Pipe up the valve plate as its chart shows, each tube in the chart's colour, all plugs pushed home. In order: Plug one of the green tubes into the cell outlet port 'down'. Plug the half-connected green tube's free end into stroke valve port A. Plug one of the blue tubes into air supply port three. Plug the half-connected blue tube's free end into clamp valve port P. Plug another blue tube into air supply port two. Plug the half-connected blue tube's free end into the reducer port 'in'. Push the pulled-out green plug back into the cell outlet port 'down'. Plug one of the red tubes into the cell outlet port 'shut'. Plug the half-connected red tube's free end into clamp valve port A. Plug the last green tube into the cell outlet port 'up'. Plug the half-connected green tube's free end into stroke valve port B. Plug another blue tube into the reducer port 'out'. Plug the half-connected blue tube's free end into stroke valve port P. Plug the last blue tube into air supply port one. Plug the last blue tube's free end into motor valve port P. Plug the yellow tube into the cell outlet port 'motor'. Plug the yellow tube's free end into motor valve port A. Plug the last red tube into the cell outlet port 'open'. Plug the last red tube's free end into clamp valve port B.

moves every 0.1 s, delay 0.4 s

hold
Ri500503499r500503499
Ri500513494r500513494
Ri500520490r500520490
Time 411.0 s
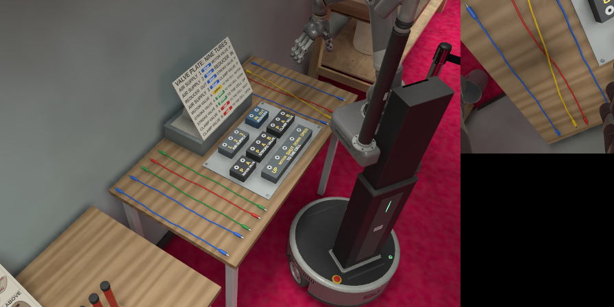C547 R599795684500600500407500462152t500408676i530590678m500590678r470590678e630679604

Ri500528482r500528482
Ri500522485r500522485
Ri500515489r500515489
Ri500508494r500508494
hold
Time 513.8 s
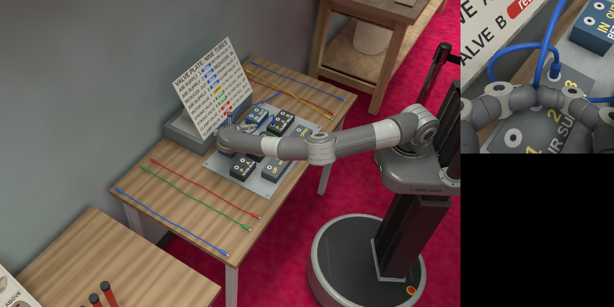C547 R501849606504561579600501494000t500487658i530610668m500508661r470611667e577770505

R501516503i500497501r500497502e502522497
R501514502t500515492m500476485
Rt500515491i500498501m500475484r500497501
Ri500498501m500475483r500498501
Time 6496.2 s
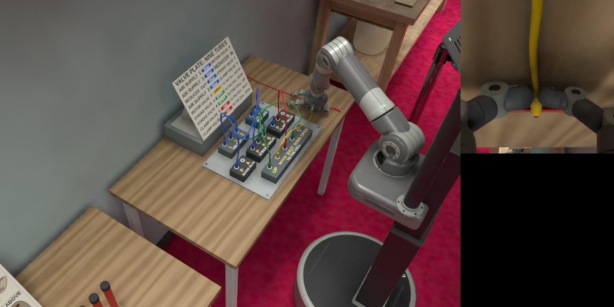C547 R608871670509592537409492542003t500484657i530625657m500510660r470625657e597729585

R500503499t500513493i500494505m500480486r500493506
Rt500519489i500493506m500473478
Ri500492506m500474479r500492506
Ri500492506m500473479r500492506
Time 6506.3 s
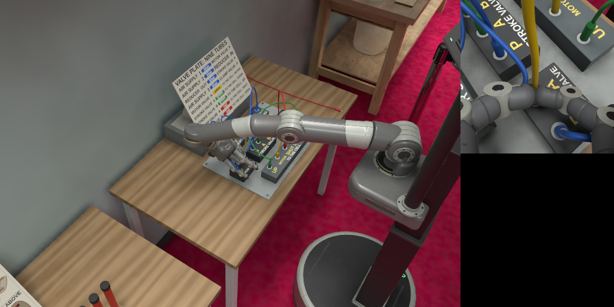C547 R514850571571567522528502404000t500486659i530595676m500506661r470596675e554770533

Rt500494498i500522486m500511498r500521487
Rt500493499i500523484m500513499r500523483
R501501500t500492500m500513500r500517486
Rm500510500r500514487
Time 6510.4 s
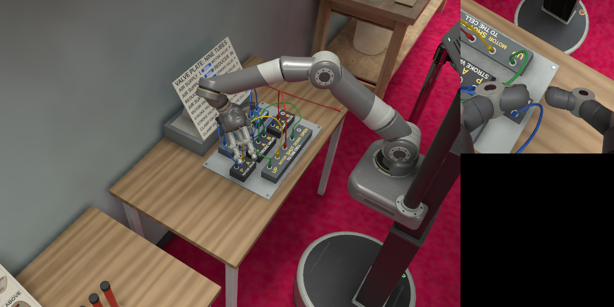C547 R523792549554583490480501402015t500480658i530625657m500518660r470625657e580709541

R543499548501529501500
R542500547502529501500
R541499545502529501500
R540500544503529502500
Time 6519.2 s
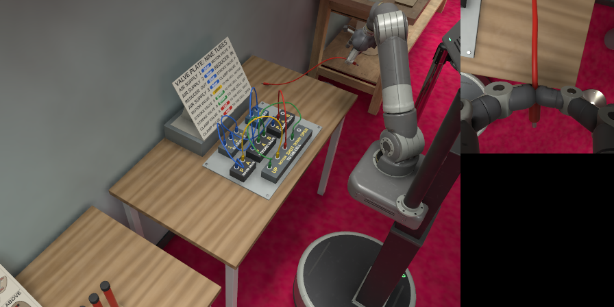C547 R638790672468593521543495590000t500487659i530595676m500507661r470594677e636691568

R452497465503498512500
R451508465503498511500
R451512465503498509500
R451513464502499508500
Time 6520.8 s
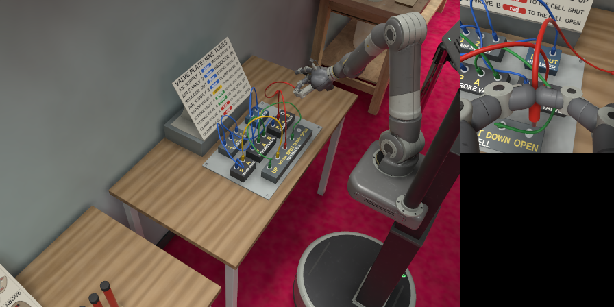C547 R573809625430566528537500593000t500487659i530594676m500507661r470594677e630683550

R501543501
R501531501
R501519500t500518487i500499500m500472479
R500508500t500517489m500474482r500499500
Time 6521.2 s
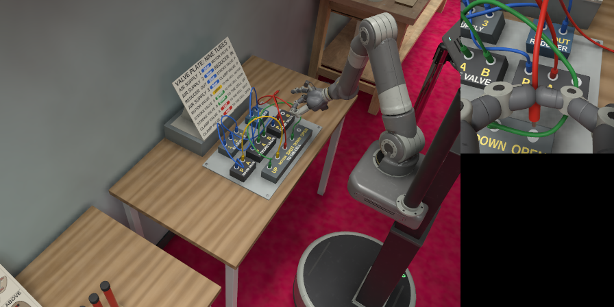C547 R572835624430566527537500593000t500487659i530595676m500507661r470594677e619697570

Rt500513491i500498501m500479486r500498501
R500500500t500515490i500499500m500477484r500499500
Rt500517488i500501500m500474480
Rt500519487i500501500m500472478r500501499
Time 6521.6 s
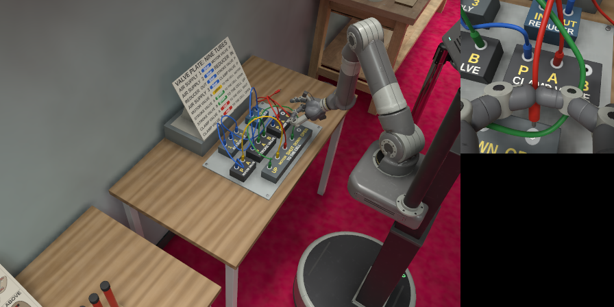C547 R572844624430566528537500593000t500487659i530594676m500507661r470594677e615704576

Rt500520486m500471477
hold
hold
R503506498501500501500m500470477
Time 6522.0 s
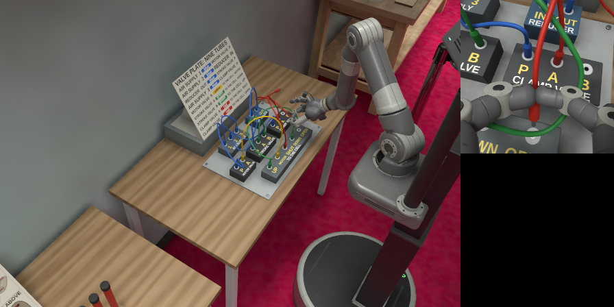C547 R572844624430566528537500593000t500487659i530594676m500507661r470593677e615704576

R507511496501500502500
R507513496501500502500
R505513497
R503512497501500501500
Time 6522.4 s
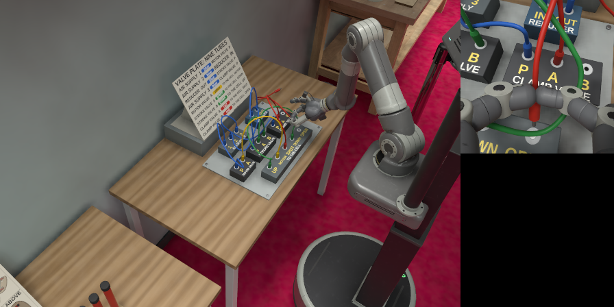C547 R573845624430565528537500593000t500487659i530594677m500507661r470594676e615705577

R502511498t500519487m500471478
R501509499t500517488i500502499m500474481r500502500
R501509498t500515490i500504498m500477484r500504499
R505506497t500512492i500506497m500481487r500506497
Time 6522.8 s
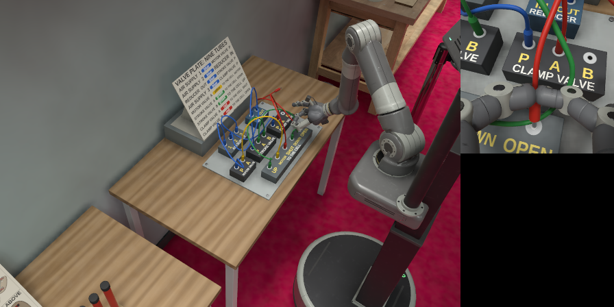C547 R576850622428564528537501593000t500487659i530594677m500507661r470594676e615710582

R509503496t500510493i500508496m500484490r500507496
R511502496t500508495i500509495m500488493r500509495
R511503495t500506496i500510494m500491495r500510495
R512504495i500510494m500492495r500510494
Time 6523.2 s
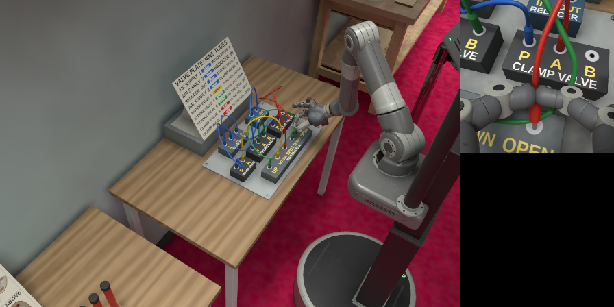C547 R576850622427563527536502593000t500487660i530597675m500507662r470598675e616710583

R513506496t500506496i500509494r500509494
R513507497i500507495r500507495
R513508497m500491494
R512510497t500507496i500502499m500490494r500502499
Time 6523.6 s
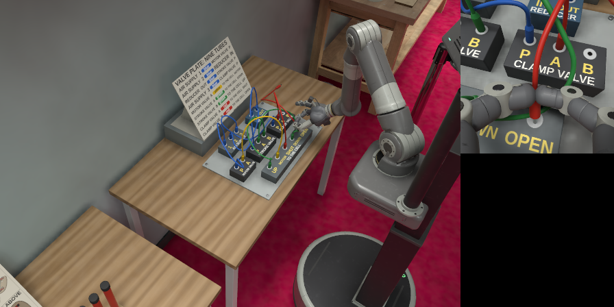C547 R578848621427562528537501593000t500486660i530608669m500507662r470609669e617709582

R510512497m500489494
R506513497t500508497i500499501m500488494r500498501
Rm500487494r500498501
Rt500509497i500498502m500486494r500498501
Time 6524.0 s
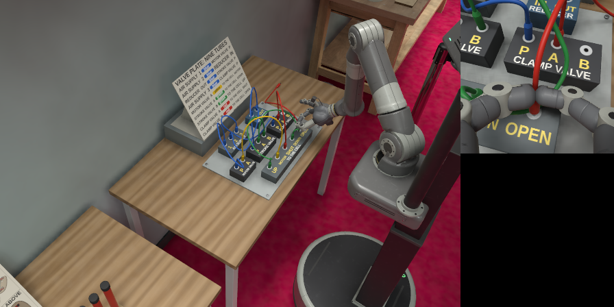C547 R581847621427562529537501593000t500486658i530615664m500508661r470616664e619708582

Ri500498502r500499501
Ri500497502m500485494r500498501
Rt500510497i500500499m500484493r500498502
Rt500510496i500501499m500483492r500497502
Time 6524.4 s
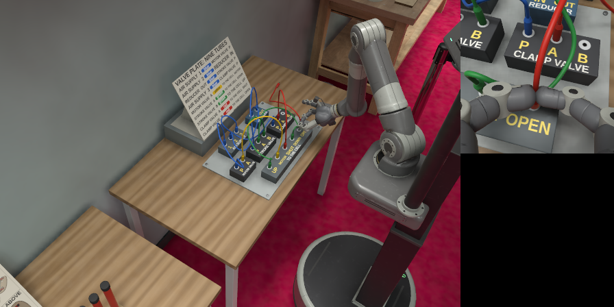C547 R583847620427562529537501593000t500486657i530614665m500508660r470614666e619708582

Rt500511496i500498501
Rm500482491
R501512500t500512495i500495503r500498501
Rm500481490r500498501
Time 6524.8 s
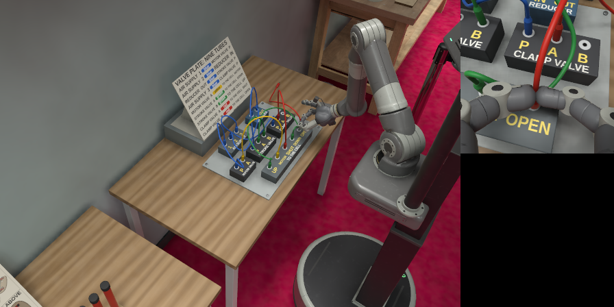C547 R583847620428563529537501593000t500487657i530613666m500508660r470612667e619708582

Rt500513494i500497502m500480489r500498501
Rr500498501
Ri500497502m500479488r500498501
Rt500514493m500478487r500498501
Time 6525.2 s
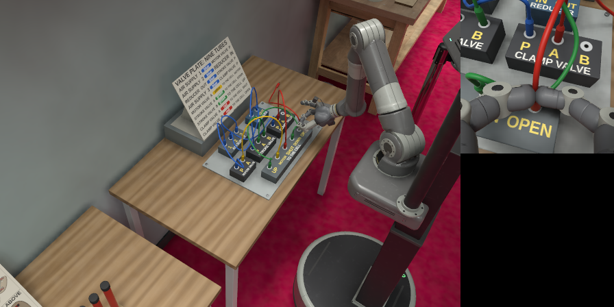C547 R582847620427563529537500593000t500486658i530609669m500508660r470609669e619708582

R502510500i500497501m500478486r500498502
R502504500t500515493i500498501m500477486r500498502
R500498500t500515492i500498501m500476485r500497502
R494493503500500499500t500515492i500498501m500476484
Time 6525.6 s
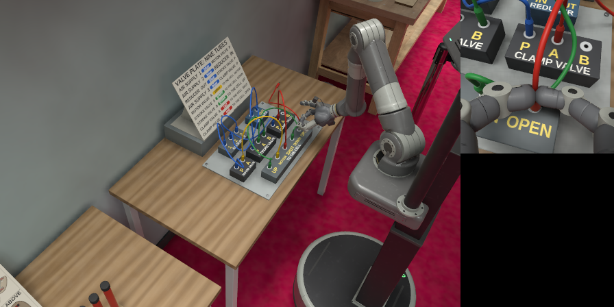C547 R582847620427562529537500593000t500486657i530606670m500508661r470606670e619708582

R488490505500500499500t500516490i500497502m500475482
R485494505500500499500i500496502r500497501
R485499505500500498500t500514492i500494503m500477485r500495502
R488501504t500511493i500493504m500481487r500493503
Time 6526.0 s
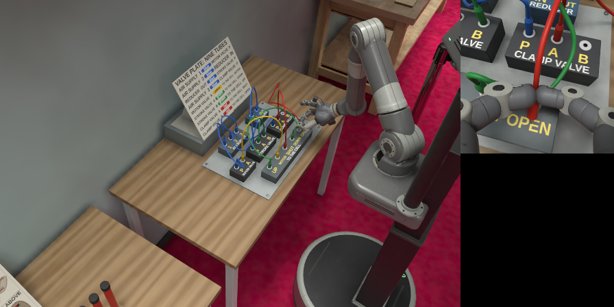C547 R581846621428564528537500593000t500487659i530604671m500508662r470603672e619706580

R492500503t500510494i500494503m500483489r500494503
R497500501500500500500
hold
hold
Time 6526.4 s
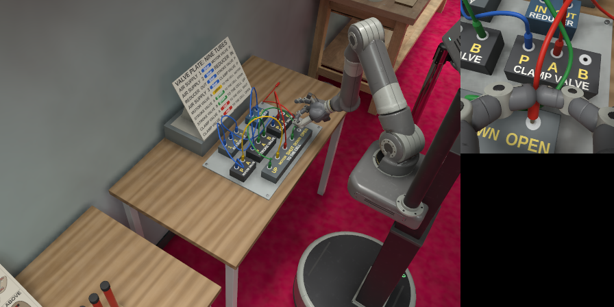C547 R575844623430565528537500593000t500487659i530598674m500508662r470599674e616704577

hold
hold
hold
hold
